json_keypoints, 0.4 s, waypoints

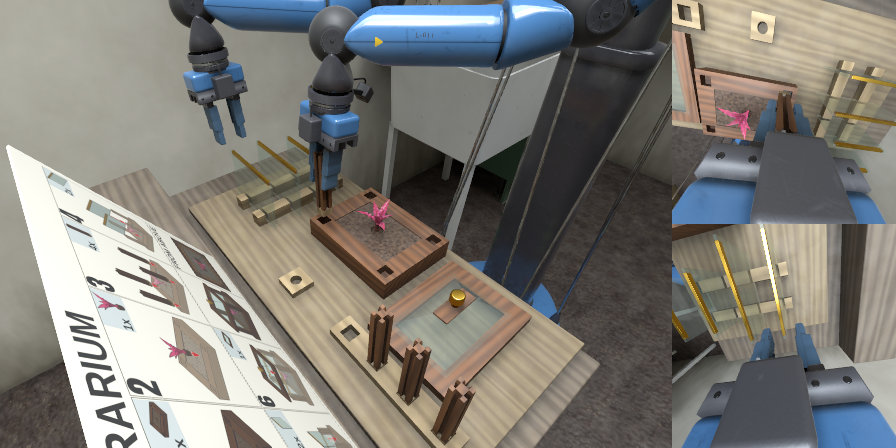R 529 -401 178, 1 15 -99, 100 -5 0, 33. L 473 -183 161, 15 0 -99, -4 -100 -1, 23. Base. Camera 809 249 540, -48 -57 -67, -76 65 -2
{"right": {"points": [528.1, -418.5, 296.8, 502.7, -399.7, 178.1, 555.4, -402.1, 178.1]}, "left": {"points": [455.1, -182.6, 279.3, 472.1, -204.1, 160.5, 473.9, -161.1, 160.7]}, "base": [0.0, 0.0, 0.000]}

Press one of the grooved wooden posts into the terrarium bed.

{"right": {"points": [528.5, -418.4, 296.7, 502.9, -399.1, 178.1, 555.6, -401.9, 178.0]}, "left": {"points": [451.1, -189.5, 260.2, 468.1, -199.9, 141.5, 469.0, -179.9, 141.5]}, "base": [-0.1, 0.3, 0.000]}
